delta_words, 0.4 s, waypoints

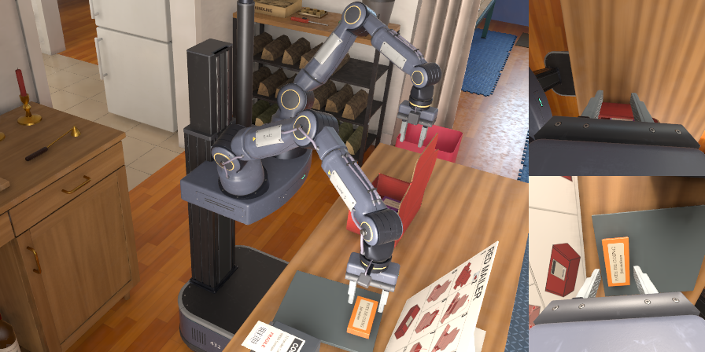R 271 925 879, 0 100 0, -94 0 35, 60. L 501 828 1490, -1 100 0, 85 1 -53, 50. Base. Camera 990, 2 55 83, 100 -3 0

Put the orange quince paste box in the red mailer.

R left 1 down 43 away 1 tipaway 0 L right 0
